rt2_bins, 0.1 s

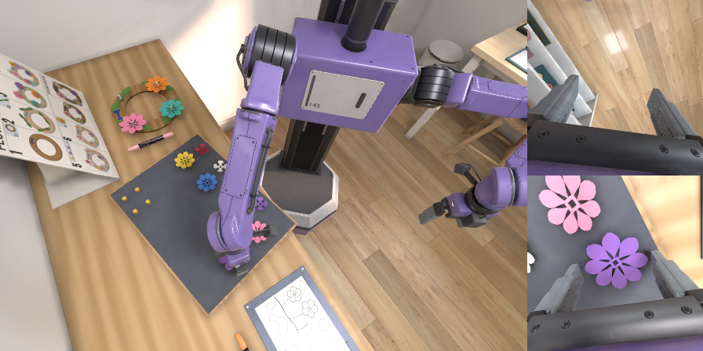R 579 -211 36, 0 -1 -100, 84 55 0, 92. L 402 328 89, 0 0 -100, -11 99 1, 94. Base. Camera 721 -151 739, -48 -3 -88, -17 98 6

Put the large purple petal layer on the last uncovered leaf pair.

0 128 128 127 128 128 128 8 128 128 128 128 128 128 0 128 128 128
